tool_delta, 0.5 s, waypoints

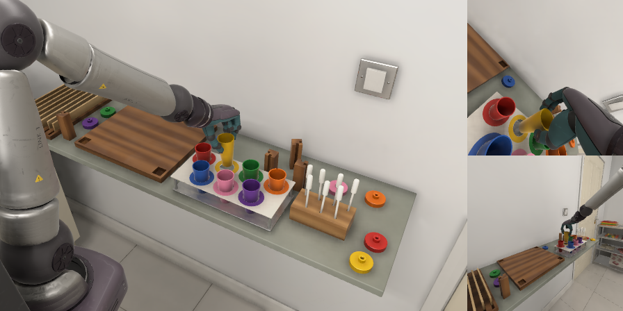R -24 621 824, 28 96 5, 47 -18 86, 35, tips 15 19 124, 24 68 125, 6 69 125, -10 43 56, -22 42 51. Base. Camera 762, 0 63 78, 100 1 0

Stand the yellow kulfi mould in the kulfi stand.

R511494546503504500485t500510498i500496499m500495499r500500500l501499501 B500500500
